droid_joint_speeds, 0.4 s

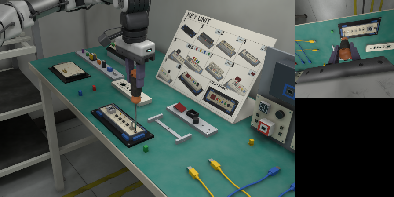R joints -21 97 78 119 80 97 75, 565 -259 196, 3 1 -100, -9 100 0, 31. Torso joints 640. Base. Camera 101 -936 602, 52 70 -49, 81 -59 2

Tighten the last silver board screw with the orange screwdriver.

[-0.03, -0.04, -0.03, 0.00, -0.01, -0.01, 2.09, 0.80, -0.003, 0.000, 0.000, 0.000]
